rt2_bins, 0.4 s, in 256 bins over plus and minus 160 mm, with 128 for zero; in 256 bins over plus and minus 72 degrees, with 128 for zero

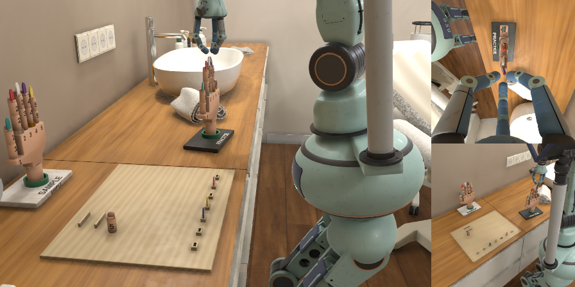R 318 -163 286, 0 0 -100, 77 -64 0, 14, tips 0 -14 147, 13 8 146, -13 7 147. Base. Camera 150 1108 482, 12 -93 -36, -99 -12 -1

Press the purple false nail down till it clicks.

0 128 128 128 128 128 128 255 128 133 128 125 126 128 132 126 128 128 128 128
